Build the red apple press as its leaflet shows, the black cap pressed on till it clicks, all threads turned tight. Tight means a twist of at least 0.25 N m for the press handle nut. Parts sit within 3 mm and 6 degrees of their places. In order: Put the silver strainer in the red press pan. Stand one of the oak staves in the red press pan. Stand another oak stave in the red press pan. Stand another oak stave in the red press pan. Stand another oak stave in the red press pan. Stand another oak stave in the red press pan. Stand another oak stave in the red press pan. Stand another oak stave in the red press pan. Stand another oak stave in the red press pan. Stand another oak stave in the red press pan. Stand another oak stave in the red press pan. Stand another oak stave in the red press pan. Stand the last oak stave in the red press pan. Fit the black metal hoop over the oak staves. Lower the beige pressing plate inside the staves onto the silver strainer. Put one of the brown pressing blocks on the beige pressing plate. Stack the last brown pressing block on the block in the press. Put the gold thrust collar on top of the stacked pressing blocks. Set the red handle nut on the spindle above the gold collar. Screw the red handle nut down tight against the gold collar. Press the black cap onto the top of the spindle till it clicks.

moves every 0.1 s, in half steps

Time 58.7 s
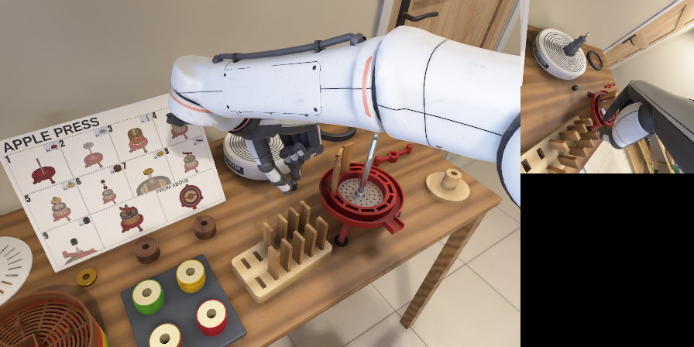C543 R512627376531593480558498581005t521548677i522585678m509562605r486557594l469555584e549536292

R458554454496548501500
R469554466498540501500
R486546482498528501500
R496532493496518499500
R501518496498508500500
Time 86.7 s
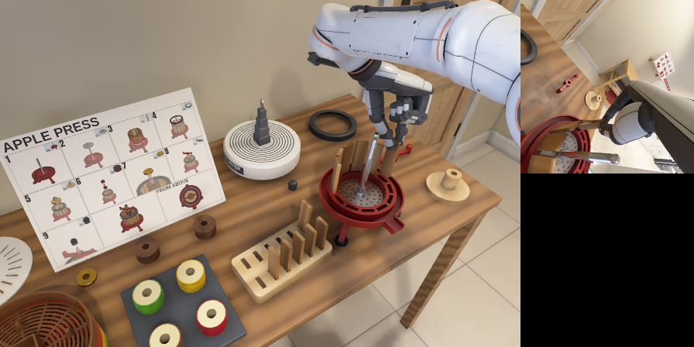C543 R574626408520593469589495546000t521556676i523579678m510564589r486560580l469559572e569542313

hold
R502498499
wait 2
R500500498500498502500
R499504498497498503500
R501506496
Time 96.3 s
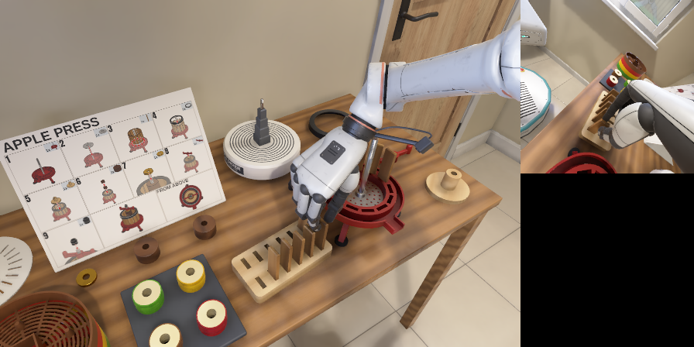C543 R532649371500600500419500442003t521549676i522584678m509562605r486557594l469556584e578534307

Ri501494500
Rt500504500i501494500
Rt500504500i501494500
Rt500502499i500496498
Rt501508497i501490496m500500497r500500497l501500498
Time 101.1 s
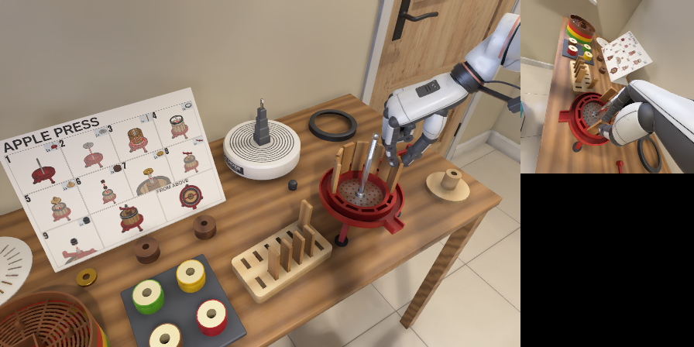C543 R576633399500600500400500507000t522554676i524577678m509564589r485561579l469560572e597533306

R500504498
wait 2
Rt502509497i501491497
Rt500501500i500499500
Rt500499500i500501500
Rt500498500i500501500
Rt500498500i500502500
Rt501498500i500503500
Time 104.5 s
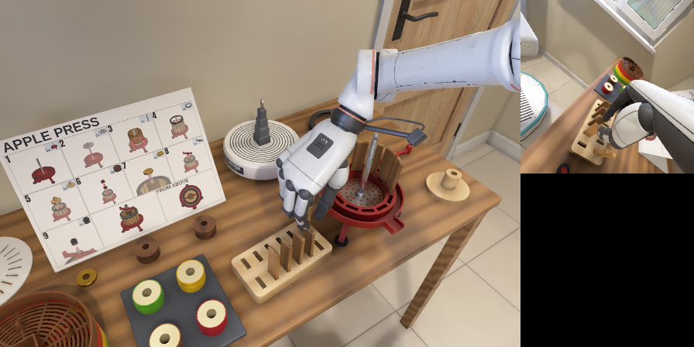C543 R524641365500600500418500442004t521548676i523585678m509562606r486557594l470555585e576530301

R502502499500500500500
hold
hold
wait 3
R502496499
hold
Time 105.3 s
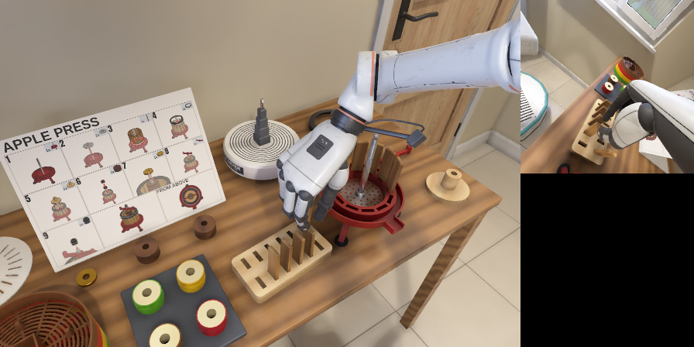C543 R524642365500600500418500442004t521548676i523585678m509562606r486557594l470555585e576530301

hold
R502498499
hold
R502500499
R502510499
R502520499
R502522499501500502500
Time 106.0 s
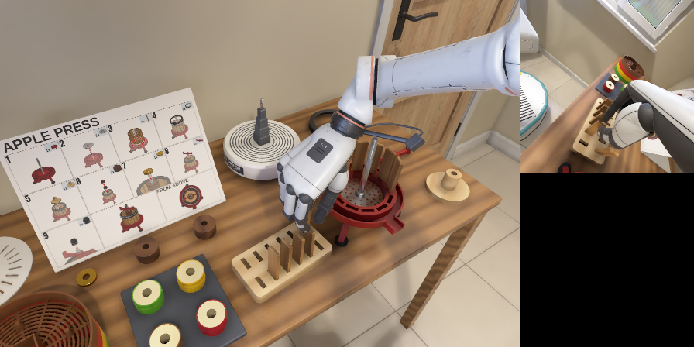C543 R525645366500600500419500442004t521548676i523585678m509562606r486557594l470555585e576531302

R502522499
R503520497
R501518496
R500510498
hold
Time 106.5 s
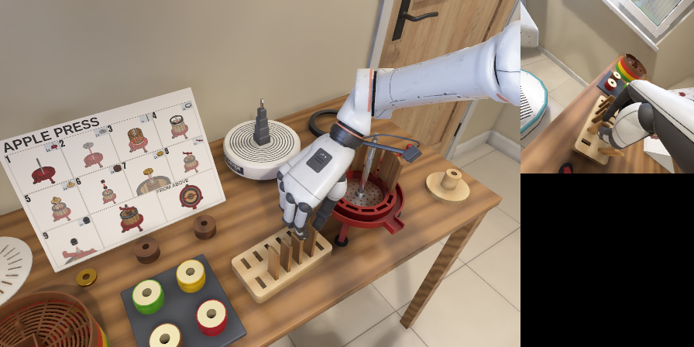C543 R525650366500600501418500442004t521548676i523585678m509562606r486557594l470555585e576532304

hold
hold
hold
Ri500499500
Rt500504500i500494500
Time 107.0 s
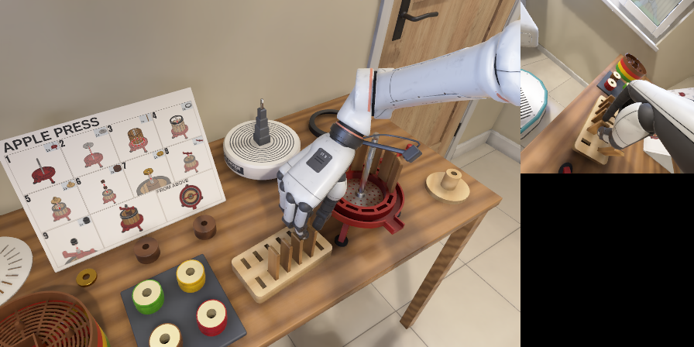C543 R525650366500600501419500442004t521548676i523584679m509562606r486557594l470555585e576532304

hold
Rt500504500i501494499
Rt500504500i501494500
Rt500501500i501496500
Rt500505498i500494497m500500498r499500499l500500499
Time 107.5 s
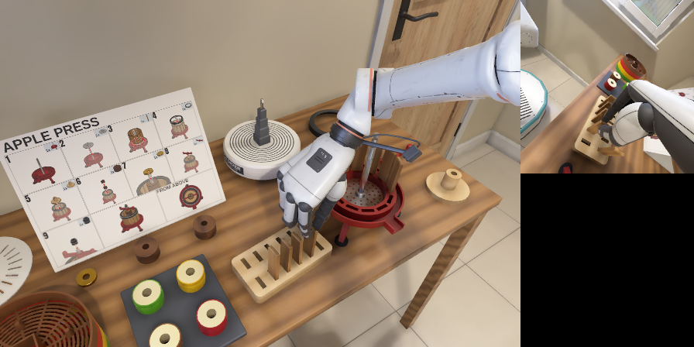C543 R525649366500600501418500442000t522551677i523577679m509562606r486557594l470555585e576532304

Rt501512496i502488495m500499495r500500496l500500496
Rt502518494i503484493l501500496
R502488499t502516495m500500495r500500496l501501496
R502470499m500500495r500500496l501501496
R504450499500504500500i502484494r500500496
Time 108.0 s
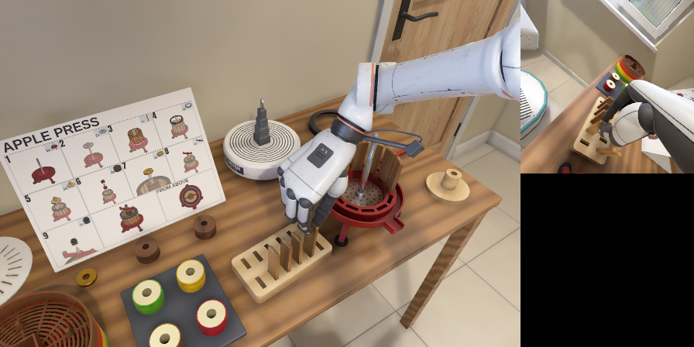C543 R525645366499600501418500442000t522553676i524577678m509562598r486557587l470556578e576532302

R506436500500512500500t501516495m500500496r500501496l500501497
R523430508500526500500m500500496r499501496l500501497
R544424521498542500500
R565430530498550500500t502515495m500500496r499501496l500501497
R576440535500552500500
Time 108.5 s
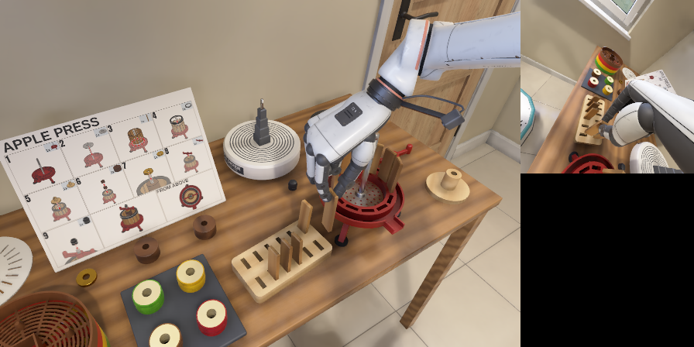C543 R536627371500600500403500474000t521553676i523577678m509562592r486558582l469558574e583524292

R582450537500552500500m500501497r500502498l500501498
R585458540500552500500
R590464543500552498500m500502498r500502499l500501499
R592472543500552498500
R590486543500552498500r499502499
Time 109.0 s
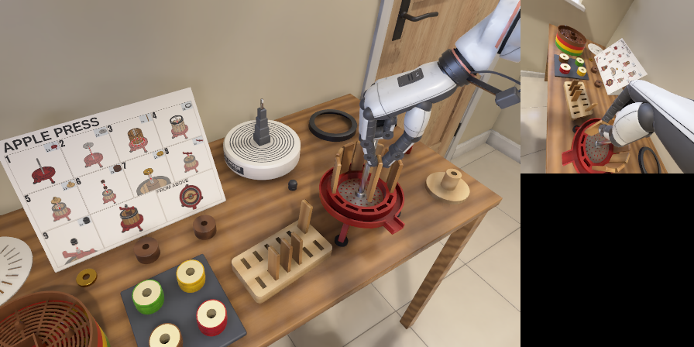C543 R559617383499600499403499524000t521553676i523577678m509565589r486560580l469559572e591521283

R590500543500550498500
R575516537502546499500
R553534526502538499500
R528538511502526499500
R510530502503512497500
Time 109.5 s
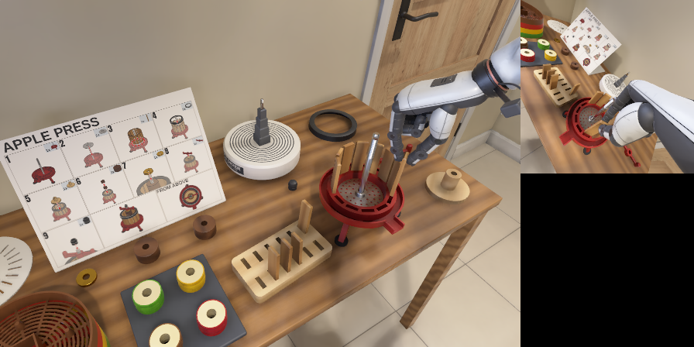C543 R574623391498600499417499556000t521553676i523577678m509565589r485561580l468560572e594520282

R500518498503504497500
R499514498
hold
R500502498
hold
R500500498
hold
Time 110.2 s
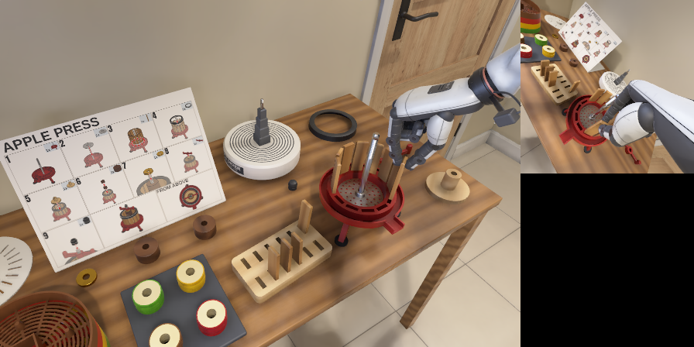C543 R574626391500600500417500556000t521553676i523577678m509565589r485561580l468560572e594520282

hold
hold
R499498498
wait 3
R500500498
R500502498
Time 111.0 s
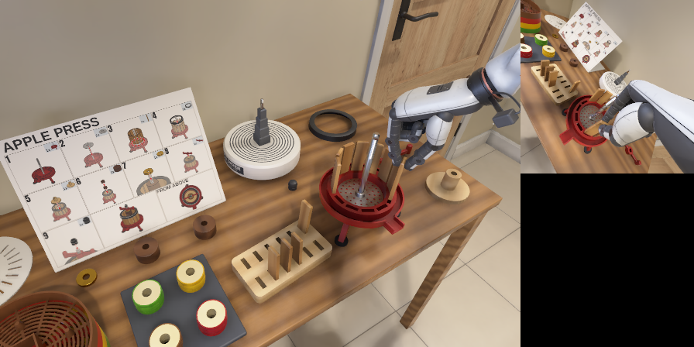C543 R574626391500600500417500556000t521553676i523577678m509565589r485561580l469560572e594520282

R500504498502498500500
R500504498
R500506498t503515495
R500508498
R500510498
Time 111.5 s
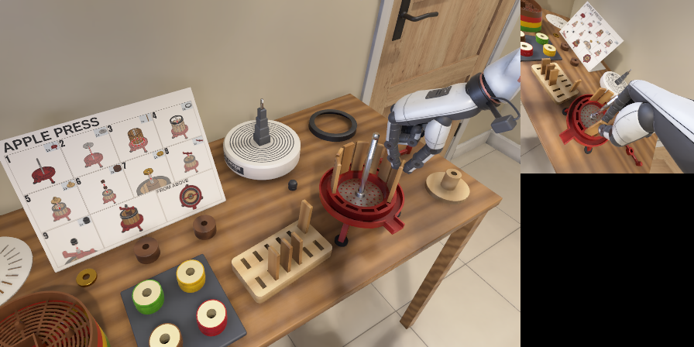C543 R574628391500600501417499556000t522553676i523577678m509565589r485561580l469560572e594521283

R500508498
R500510498
R500510498
R500510498
R500510498
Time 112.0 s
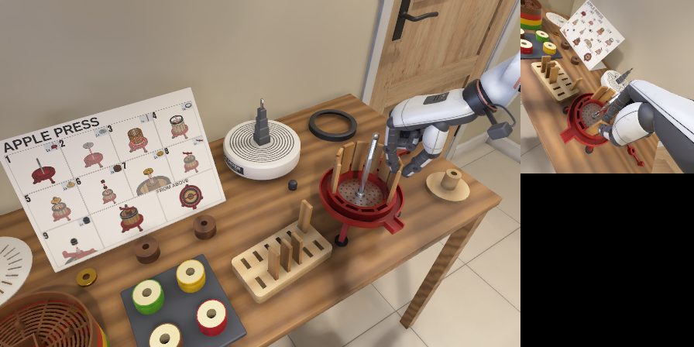C543 R574632391500600501417499556000t522553676i523577678m509565589r485561580l468560572e594521284

R500510498
R500508498
R501508496
hold
hold
hold
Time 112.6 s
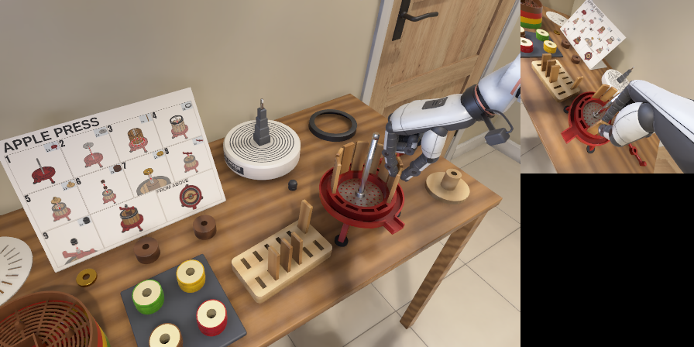C543 R574634391500600501417499556000t522553676i523577678m509565589r485561580l468560572e594521285

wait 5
Rt502509497i502491497
Rt500501500i500499500
Rt500499500i500501500
Rt500498500i500501500
Rt500498500i499502500
Rt500498500i499503500
Rt500497500i499504500
Ri499505500m500500503r500499502l500499502
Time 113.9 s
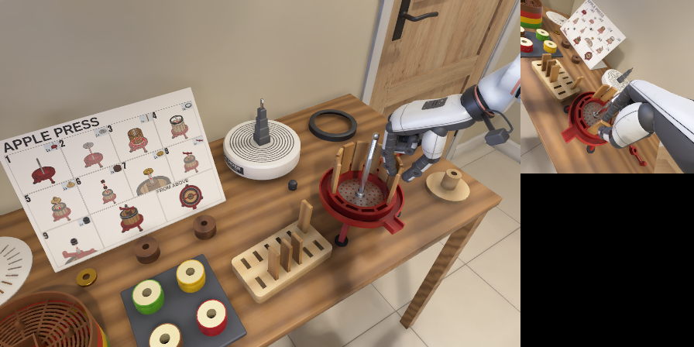C543 R574634391500600501417499556003t521549676i523581678m509565589r485561580l468560572e594521285

Rt500499500m500498506r501496505l501497504
Rm500498511r500497509l501497508
R500486500m500499506r500500506l501499504
R500464498i500501500m500500503r500500504l501500502
R497446495500506500500m500500503r500500503l501500502
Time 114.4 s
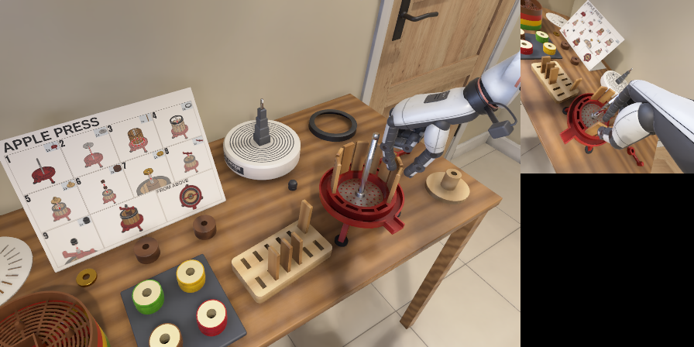C543 R574629391500600501417499556004t521548676i522585678m509563599r486558589l469557579e594521284

R488442491500518500500
R473446483500530500500m500500503r500500503l500500502
R455462472500540500500m500500503r500500503l500500502
R447476466500542498500l500500502
R447486466500540498500m499500503r500499502l501500502
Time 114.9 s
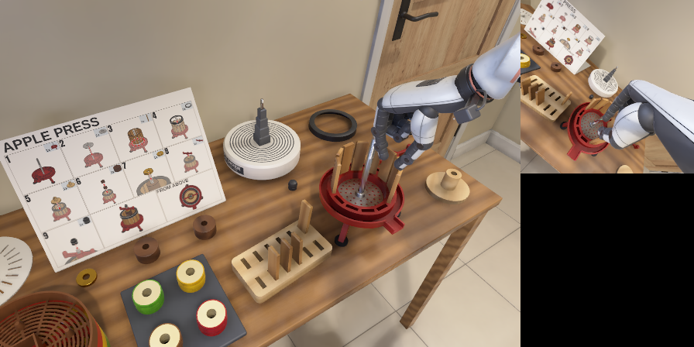C543 R564618385500600501440500580004t521548676i522585678m509562604r486558593l469556583e591517266

R452492470500536500500
R455496472500532500500l501499501
R459498475500530500500l500499501
R462500478500528500500
R466502479500526500500
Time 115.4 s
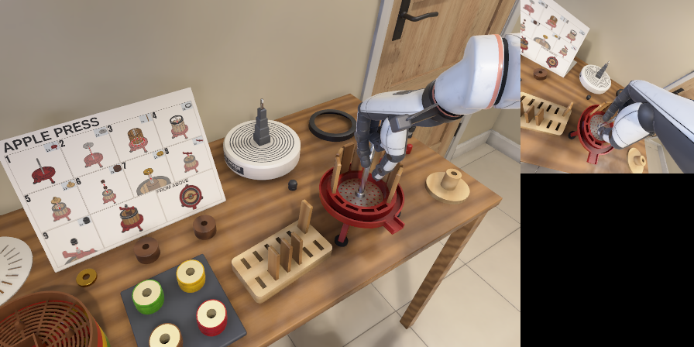C543 R552618378501600501466499594004t521548676i522585678m508562606r486557594l469555584e590516255

R468502480500524500500
R468502480500524502500
R467502482500526500500
R466506479498528500500
R462506478500530500500
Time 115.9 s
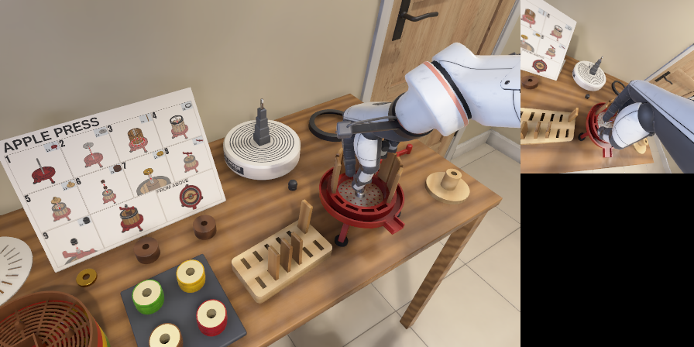C543 R542619372500600500490500599004t521548676i522585678m508562606r486557594l469555584e591516253

R457508475500534500500
R448512469500538500500
R440516467500544500500
R435520463500550500500
R431522462498552500500
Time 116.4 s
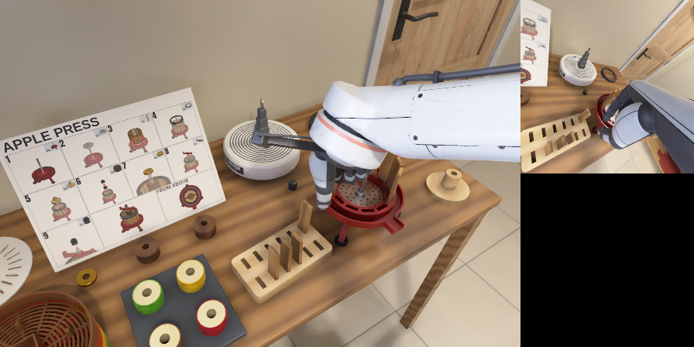C543 R526623363500600501530499595004t521548676i522585678m508562606r486557594l469555584e586516259

R430528460498554500500
R432534460498554501500
R437542462498552501500
R443546465496550501500
R457548475496544501500
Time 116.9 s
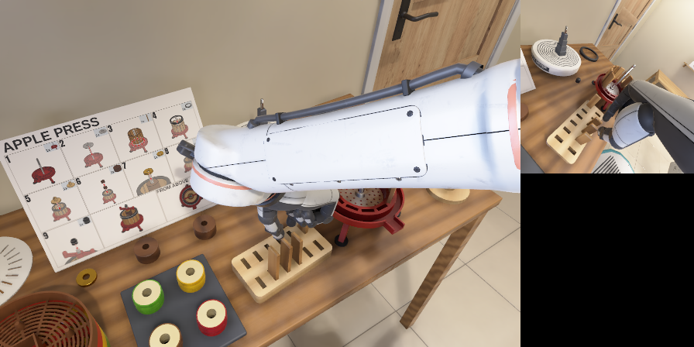C543 R508634353500600501572499569004t521548676i522585678m508562606r486557594l469555584e565521272

R473546483498536501500
R488536491498524501500
R499522498498510501500
R502512499
R502508499
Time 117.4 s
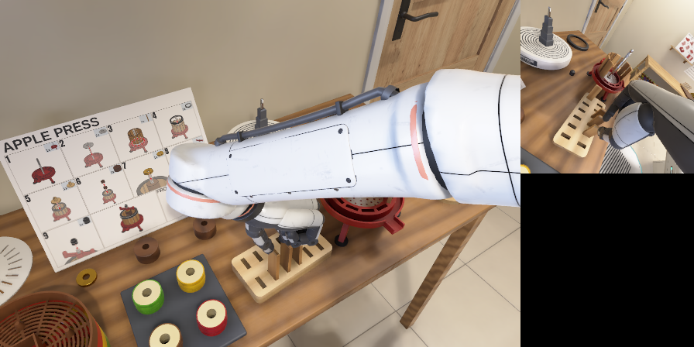C543 R506641352500600500582500557004t521548676i522585678m508562606r486557594l469555584e556526277

R502504499
hold
hold
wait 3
R504498501
hold
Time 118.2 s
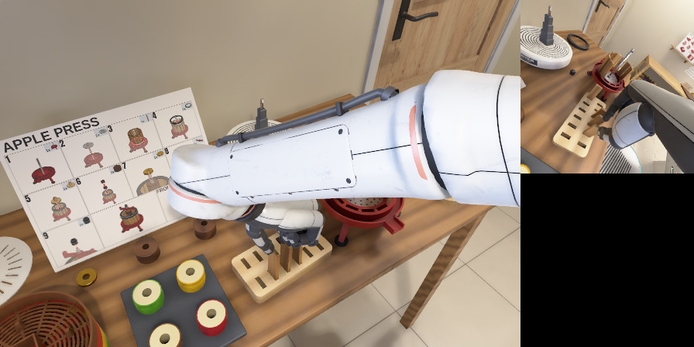C543 R506642352500600500582500558004t521548676i522585678m508562606r486557594l469555584e556526278

hold
hold
R497508495
R495520495
R497524495
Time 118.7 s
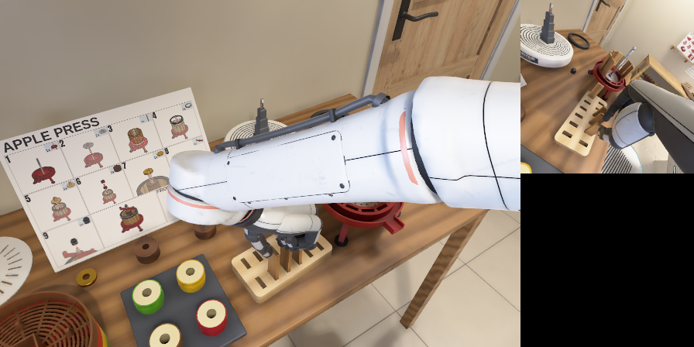C543 R505645351500600500582500558004t521548676i522585678m508562606r486557594l469555584e555527278

R500522498
R500518498500500500500
R500518498
R502512499
hold
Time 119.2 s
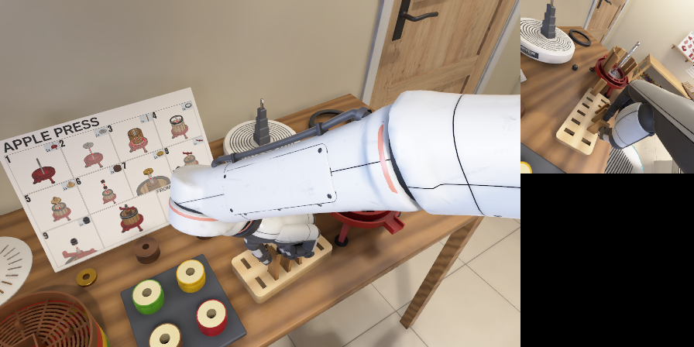C543 R505650351500600500582500558004t521548676i522585678m508562606r486557594l469555584e553528280

hold
hold
Rt500502500i500496500
Rt500504500i500494500
Ri501494500
Rt500504501i501494500
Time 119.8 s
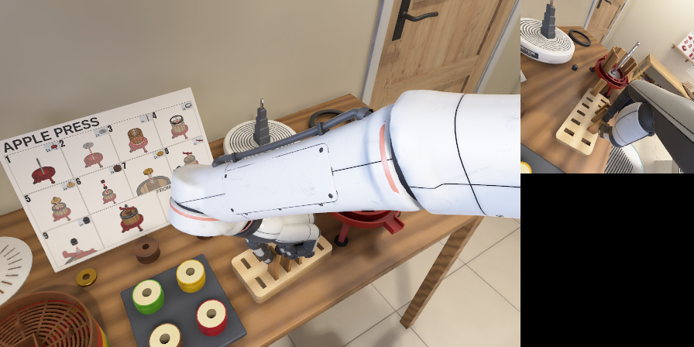C543 R505650351500600500582500558000t521552676i523580679m508562606r486557594l469555584e553528280

Rt500503500i501494500
Rt500500499i500498499
Rt501507497i501492497m501500498r500501498l501500499
Rt501514495i502487494m501499495r500500496l501501496
R500494500t502518494i503484493r500500496
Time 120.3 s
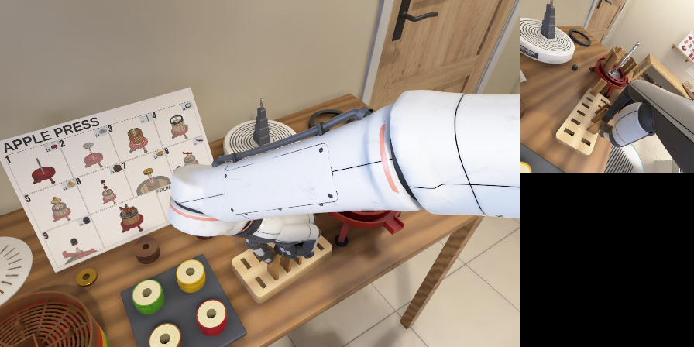C543 R505650351500600500582500558000t521553676i523577678m509562602r486557591l470556582e553528280

R500480500i503484494m500500495r500500496l501501496
R502462499m500500495r500500496l501501497
R502440499t502516495r500500496l501501497
R502422499500498500500m500500496r500501496l500501497
R508406502498484500500m500500496r500501496l500501497
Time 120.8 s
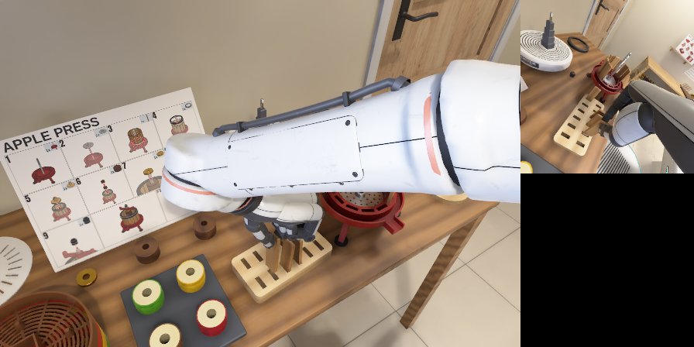C543 R505635351500600500580500559000t521553676i524577678m509562595r486558585l470558577e557525276

R517396506498470500500
R541402518500458500500m500500496r500501496l500501497
R565422530500450500500
R584444542500448500500m500501497r499501497l500501498
R594462546502448500500
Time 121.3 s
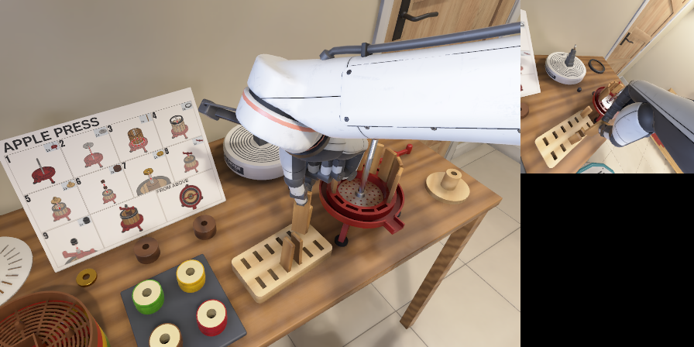C543 R520614359500600499548501588000t521554676i524577678m509563590r486559580l469559573e579517264

R598482547502448500500m500502498r499502499
R599494549502446500500
R594502546502450500500
R588508543502454500500
R575510537504462501500
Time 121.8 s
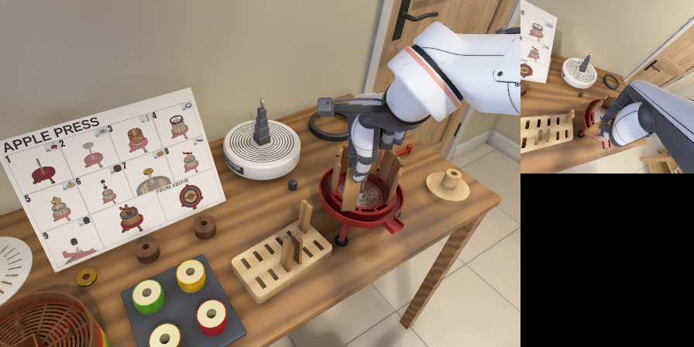C543 R545613372501600498501502600000t521554676i524577678m509564589r486560580l469559573e592516252

R562512532504468501500
R555512526502472500500
R550514525501474502500
R546514522501476502500
R544514521502478500500
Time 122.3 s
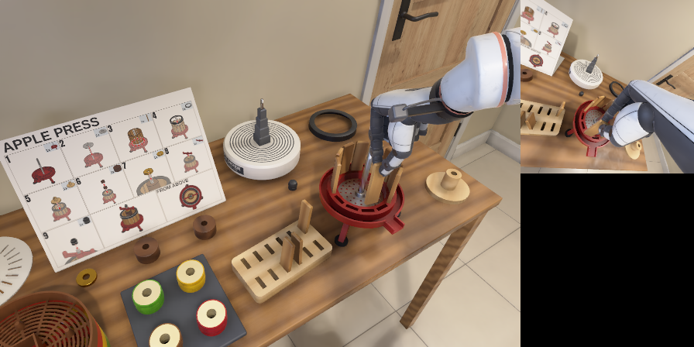C543 R559617379500600499476501597000t521554676i524577678m509564589r486560580l469559573e591516253

R542516521502478500500
R538518520502476500500
R533520516502478500500
R528522513502482500500
R517520506500488500500
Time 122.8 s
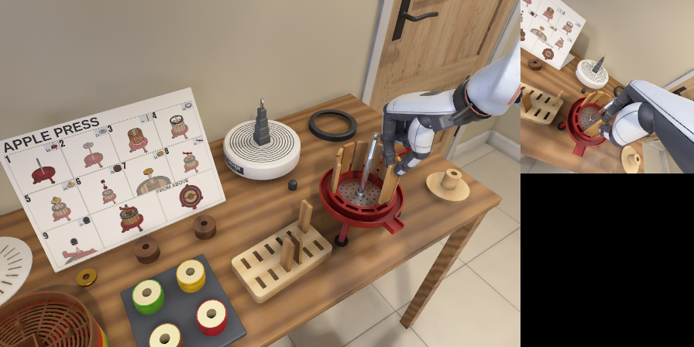C543 R568623384500600500457500591000t521554676i524577678m509564589r486560580l469559573e590516261

R508516502
R500512498
R500510498
R500504498
hold
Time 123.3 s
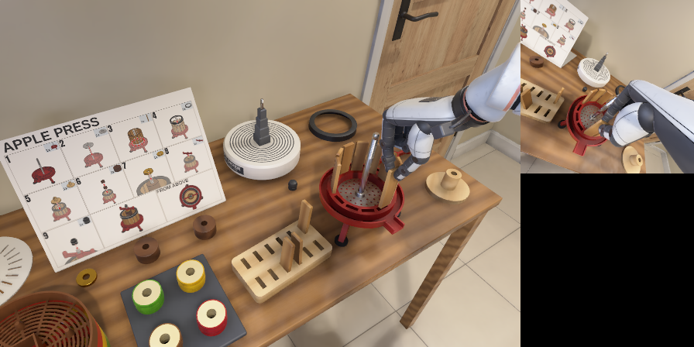C543 R568626384500600500457500590000t521554676i524577678m509564589r486560580l469559573e590516264

R500498498
Rt503516495r500501499
hold
R502502499504500501500
R504504499508502502500
R504506499508504502500
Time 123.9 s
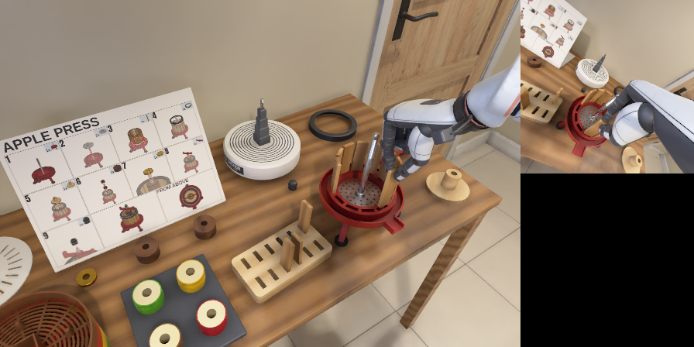C543 R568626385499600503458497590000t522554676i524577678m509564589r486561580l469559572e590516263

R502508499
R502508499502502500500
R502510499502500500500
R500510498
R500510498
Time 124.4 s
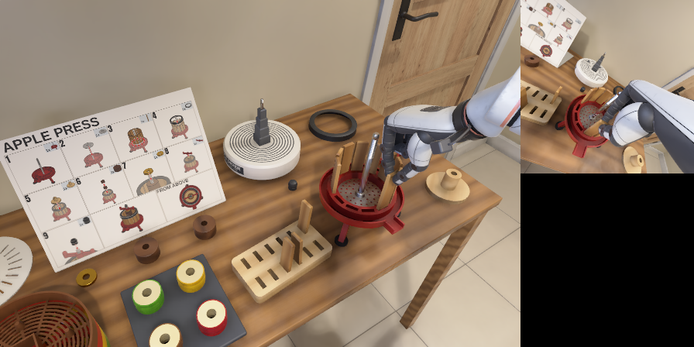C543 R568629385499600505458495591000t522554676i524577678m509564589r486561580l469559572e591516263

R500510500
R500510500
R500510498
R502508499
R502508499
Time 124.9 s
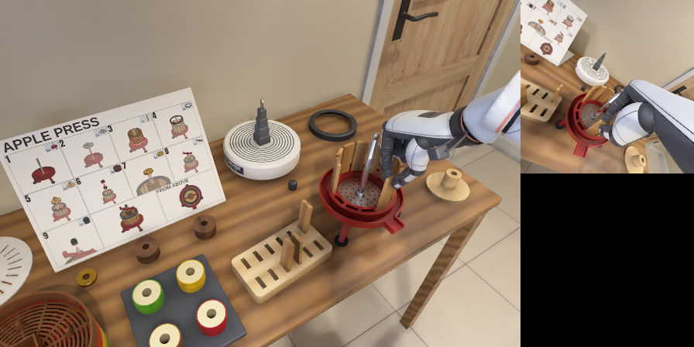C543 R568632385499600505458495591000t522554676i524577678m509564589r486561580l469559572e590516265

R500510498
R500508498
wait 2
R500500498
hold
Rt502509498i501491497
Rt500501500i500499500
Rt500499500i500501500
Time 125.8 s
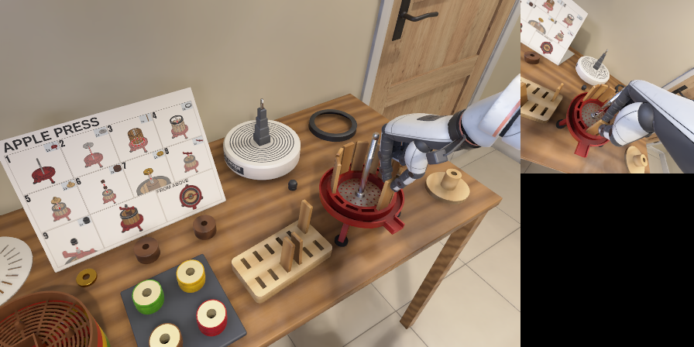C543 R568634385499600505458495591000t521553676i523578678m509564589r486561580l469559572e590516266

Rt500498500i500501500
Rt500498499i500502499
Rt501498500i500502500
Rt501496500i500504500
Rt500497500i499505500m500500503r500499502l500499502
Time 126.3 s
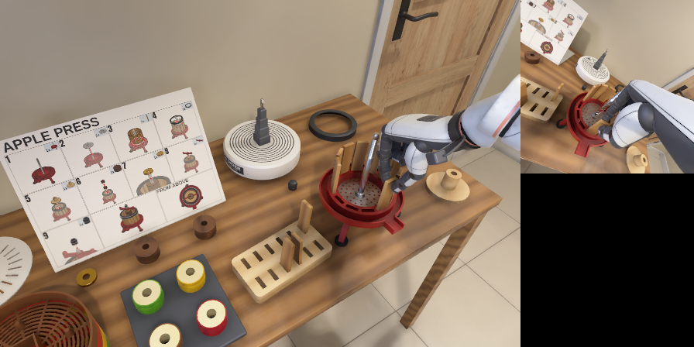C543 R568634384499600505458495591002t522549676i524581678m509564589r486561580l469559572e590516266

Rt500499500m500497506r500499505l501497504
Rm500498511r500498505l501497508
R500488500m500499505r500498509l500499505
R502466500m500500503l500499503
R500452498500502500500m499500503r500501505l501500502
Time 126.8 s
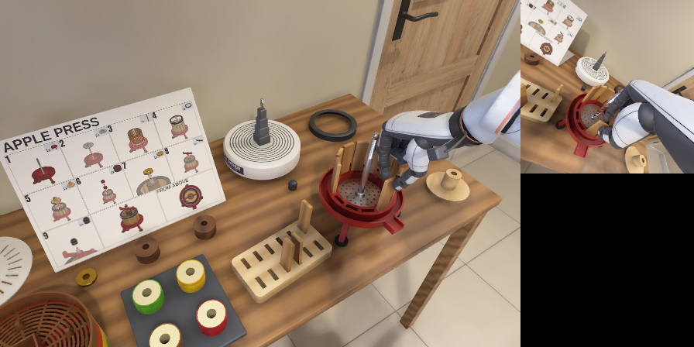C543 R568631385499600505458495591004t522548676i523585678m510562598r486557590l469556580e590516264

R499450496500508500500r500500503l501500502
R493458494499514498500m500500503r500500503l501500502
R483468492499518496500m500500503l500500503
R478476488499518496500m500500503r500499501
R475480485500518498500m500500503l501500502
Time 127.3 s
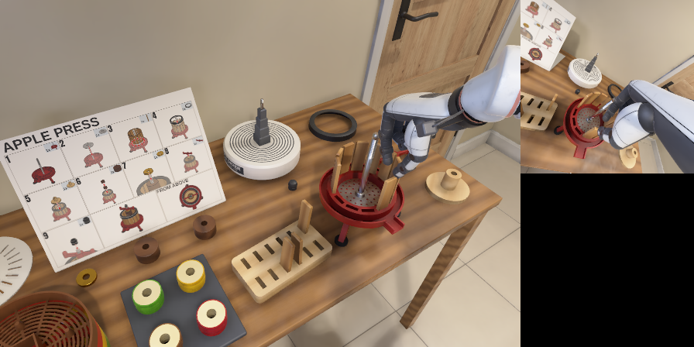C543 R565621383501600505470496595004t522548676i523585678m509562603r486557594l469556584e591516256

R473486485500518498500m500500502
R473490485499518498500
R469492484499520496500
R465494483499520496500t500499500
R459496482499524496500
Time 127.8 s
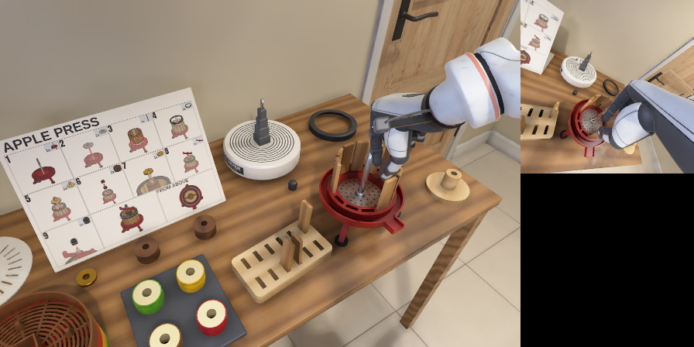C543 R557618379505600504488496599004t522548676i523585678m509562605r486557594l470556584e591516252

R454500478499530496500
R443504473499534496500
R428510468499542496500
R420516464498548493500
R417522461496550493500
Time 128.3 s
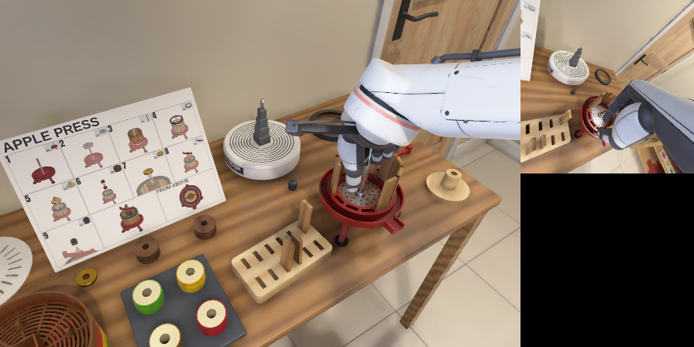C543 R540620370510600501524497597004t522547676i523585678m509562605r486557594l470556584e587516259

R417528461493550494500
R419536461493552496500
R424544465491550496500
R430552466491550496500
R443556471490546498500
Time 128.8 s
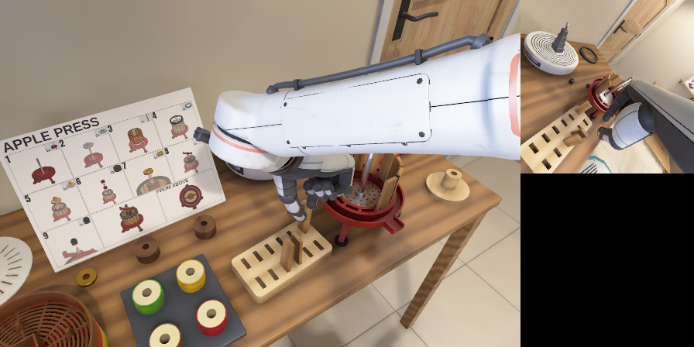C543 R518630360513599492566498575004t522547676i523585678m509562605r486557594l470556584e564523276

R460556478492540498500
R480548489492528500500
R493532494494516500500
R500518498
R500512498
